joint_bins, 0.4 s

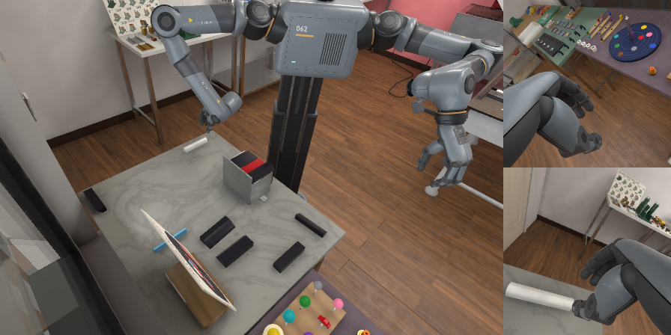R joints 52 89 -120 127 -124 78 35, 93 -410 95, 1 -23 -97, -83 -55 12, 33, tips 17 22 123, 26 72 124, 6 72 124, -13 41 67. L joints 53 76 -51 119 58 -84 84, 584 259 360, -9 -10 -99, -88 -47 12, 35, tips 16 -21 124, 26 -73 124, 6 -72 125, -13 -41 67. Torso joints 854. Base. Camera 1127 -202 854, -72 1 -69, -5 100 6

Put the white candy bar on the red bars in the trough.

115 111 119 121 84 126 128 89 128 128 128 128 128 128 128 128 128 128 128 128 128 128 128 128 128 128 128 93 128 128 128 128 128 128 128 128 128 128 128 128 128 128 128 128
